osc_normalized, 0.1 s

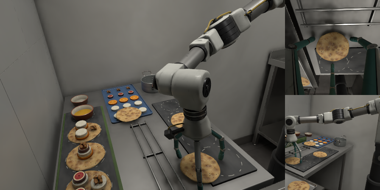R 615 46 17, -14 1 -99, -57 -82 7, 137, tips 0 -75 200, 64 37 199, -65 37 199. Base. Camera 910 390 499, -30 -84 -45, -93 37 -7

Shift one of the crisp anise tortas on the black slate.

[0.000, 0.000, 0.000, 0.000, 0.000, 0.000, -0.57, 0.000, 0.000, 0.000, 0.000, 0.000, 0.000, 0.000, 0.000, 0.000, 0.000, 0.000, 0.000]
